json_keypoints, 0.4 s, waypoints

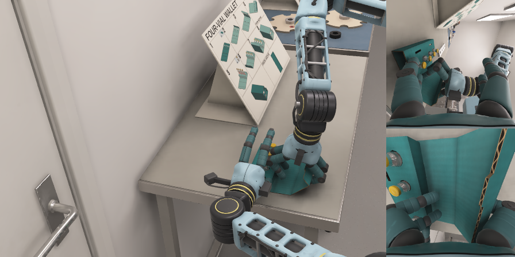R 379 -101 0, 18 -5 -98, -94 27 -19, 32, tips 19 -24 109, 19 24 110, -19 25 109, -19 -24 109. L 455 -66 96, -29 -95 -8, -3 -8 100, 112, tips 19 66 131, 19 -66 132, -19 -66 131, -19 66 131. Base. Camera 471 761 765, 13 -81 -57, -99 -10 -8
{"right": {"points": [357.9, -94.6, 118.3, 403.9, -108.2, 5.2, 354.4, -93.8, -4.5], "thumb": [18.6, -24.3, 109.0], "index": [18.6, 24.4, 109.5], "middle": [-18.6, 24.6, 109.1], "ring": [-18.6, -23.6, 108.8]}, "left": {"points": [490.1, 48.3, 105.8, 452.8, -71.1, 161.5, 457.3, -61.0, 30.3], "thumb": [18.6, 66.0, 131.1], "index": [18.6, -66.0, 132.3], "middle": [-18.6, -66.1, 131.1], "ring": [-18.6, 66.1, 131.0]}, "base": [0.0, 0.0, 0.000]}

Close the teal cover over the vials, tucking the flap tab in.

{"right": {"points": [363.2, -95.9, 125.2, 414.4, -110.9, 14.6, 365.5, -96.7, 2.4], "index": [18.6, 24.3, 108.9], "middle": [-18.6, 23.8, 108.7], "ring": [-18.6, -23.8, 108.9]}, "left": {"points": [490.4, 47.9, 96.7, 453.0, -72.0, 151.3, 456.6, -60.5, 20.1], "thumb": [18.6, 66.1, 131.0], "index": [18.6, -89.0, 117.3], "middle": [-18.6, -91.3, 114.8]}, "base": [0.1, -0.1, 0.000]}
